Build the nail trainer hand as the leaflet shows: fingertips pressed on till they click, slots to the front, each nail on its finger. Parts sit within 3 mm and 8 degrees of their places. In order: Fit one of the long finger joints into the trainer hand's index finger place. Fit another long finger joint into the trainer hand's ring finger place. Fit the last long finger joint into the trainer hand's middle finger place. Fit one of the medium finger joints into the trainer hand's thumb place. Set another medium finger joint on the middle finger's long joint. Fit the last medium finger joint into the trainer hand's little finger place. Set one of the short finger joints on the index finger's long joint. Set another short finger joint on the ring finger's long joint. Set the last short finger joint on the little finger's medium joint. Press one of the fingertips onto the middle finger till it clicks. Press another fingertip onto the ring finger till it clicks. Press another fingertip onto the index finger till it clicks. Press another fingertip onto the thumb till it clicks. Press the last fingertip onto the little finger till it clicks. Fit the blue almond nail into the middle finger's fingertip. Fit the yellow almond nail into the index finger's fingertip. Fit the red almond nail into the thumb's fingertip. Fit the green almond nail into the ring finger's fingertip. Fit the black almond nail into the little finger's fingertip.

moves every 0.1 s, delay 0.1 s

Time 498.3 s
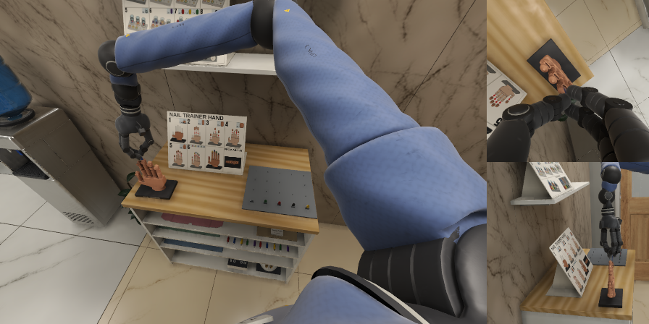C543 R392623396480598495426481436000t500493676i515507678m485505677e517515389 E474543

hold
hold
hold
hold
R500499498
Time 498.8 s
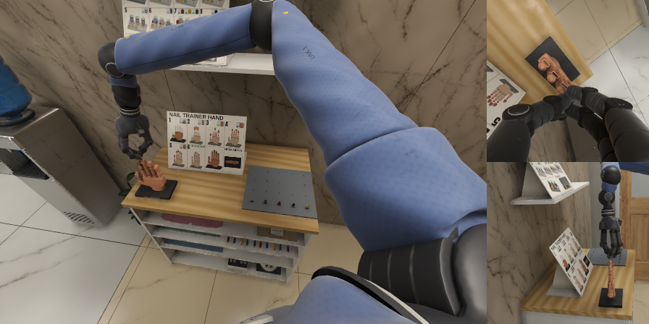C543 R391624396479598495426481436000t500493676i515507678m485505677e516516390 E474543

R500499497
hold
Ri500494497
hold
hold
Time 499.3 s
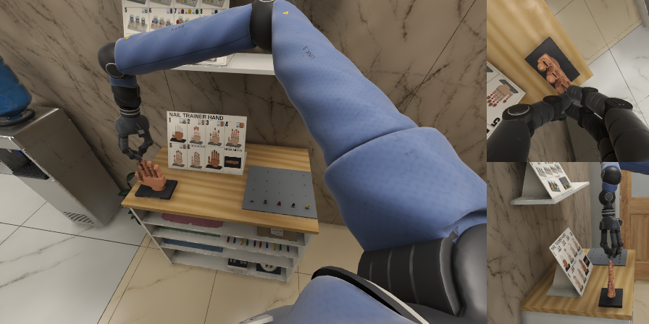C543 R392624396479598495426481436000t500493676i515507677m485505677e516516390 E474543

R501501499500498500500
R501503499500497500500
R501504499
R500504498
R500504498
